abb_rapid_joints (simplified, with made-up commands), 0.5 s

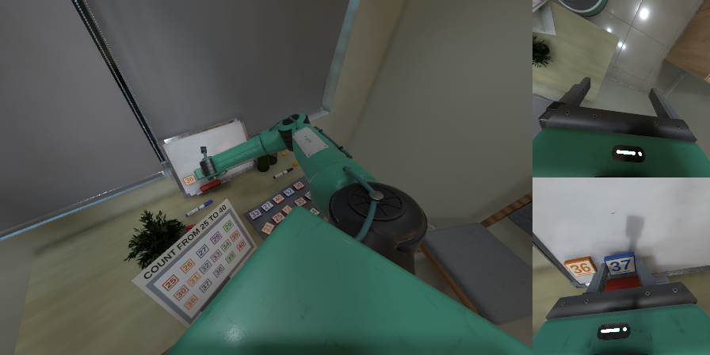R joints 76 45 -107 81 -149 46 87, 766 -369 848, 68 -18 -71, -26 -97 0, 51. L joints 154 65 -134 93 114 -105 21, 504 498 1304, 0 0 -100, 0 100 0, 110. Torso joints 690. Base. Head -50 45. Camera 107 -62 1483, 45 -54 -71, -77 -64 0
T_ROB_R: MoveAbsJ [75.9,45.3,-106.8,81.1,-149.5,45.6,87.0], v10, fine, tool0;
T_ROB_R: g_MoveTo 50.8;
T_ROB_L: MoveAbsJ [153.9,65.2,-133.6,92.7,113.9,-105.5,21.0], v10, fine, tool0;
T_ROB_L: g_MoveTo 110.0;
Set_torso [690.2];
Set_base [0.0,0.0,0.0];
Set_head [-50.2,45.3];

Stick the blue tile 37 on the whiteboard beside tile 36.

T_ROB_R: MoveAbsJ [75.3,44.3,-106.4,78.6,-149.2,44.0,86.5], v30, fine, tool0;
T_ROB_R: g_MoveTo 65.8;
